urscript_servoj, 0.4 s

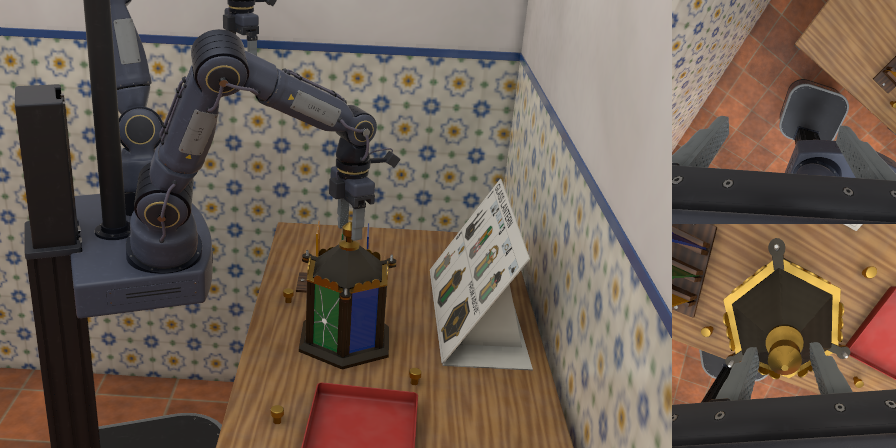R joints 13 16 9 103 -26 62 0, 426 -293 274, 0 0 -100, 15 -99 0, 52. L joints -7 -5 -10 87 -21 96 7, 341 349 472, 0 0 -100, 22 -98 0, 110. Torso joints 577. Camera -126 -1804 1040, 30 86 -43, 95 -31 4
servoj([0.2246, 0.2848, 0.1581, 1.7973, -0.4524, 1.0812, -0.0010]) # right
rq_move(136) # right
servoj([-0.1298, -0.0860, -0.1802, 1.5254, -0.3655, 1.6768, 0.1248]) # left
rq_move(0) # left
set_torso([0.577])

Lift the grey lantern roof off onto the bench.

servoj([0.2281, 0.2974, 0.1525, 1.8095, -0.4601, 1.0548, 0.0034]) # right
